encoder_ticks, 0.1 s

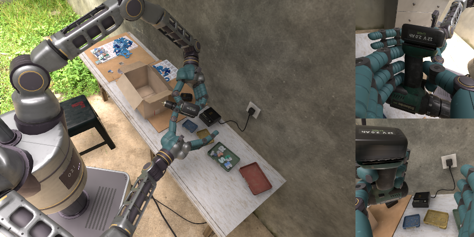R joints 37 106 52 100 -73 -23 60, 705 339 880, 48 88 3, 85 -45 -28, 202, tips 0 -119 232, 37 116 235, 0 116 235, -37 116 235. L joints 37 52 -6 73 40 87 -34, 661 388 932, 8 -90 -43, -93 -22 29, 36, tips 0 29 230, 37 -35 235, 0 -35 236, -37 -35 238. Torso joints 83. Camera 667 -413 1880, -4 61 -79, 99 14 5
2470,3250,2634,3186,1220,1790,2726,202,0,-119,232,37,116,235,0,116,235,-37,116,235,2471,2645,1976,2874,2499,3038,1665,36,0,29,230,37,-35,235,0,-35,236,-37,-35,238,83

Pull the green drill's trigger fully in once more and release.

2463,3245,2628,3186,1283,1761,2668,192,0,-92,239,37,116,235,0,116,235,-37,116,235,2468,2635,1968,2884,2494,3039,1684,21,0,4,219,37,-14,229,0,-13,229,-37,-8,228,84
